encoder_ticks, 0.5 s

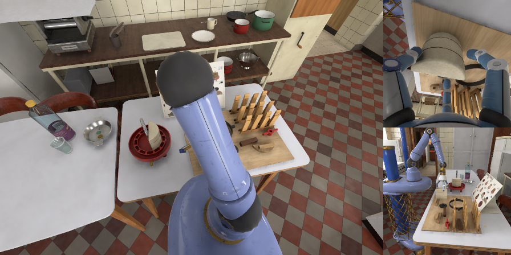R joints -34 30 -28 138 2 17 23, 360 -9 114, 0 -22 -97, 97 -25 6, 93, tips 0 -62 147, 44 25 147, -44 25 147. Torso joints 578. Base. Head -13 54. Camera 11 135 832, 57 -13 -81, -22 -97 0
1659,2386,1734,3621,2066,2241,2311,93,0,-62,147,44,25,147,-44,25,147,578,0,0,2048,1901,2666

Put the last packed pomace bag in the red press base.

1659,2386,1734,3621,2066,2241,2310,82,0,-62,147,37,21,147,-37,21,147,578,0,0,2048,1901,2666
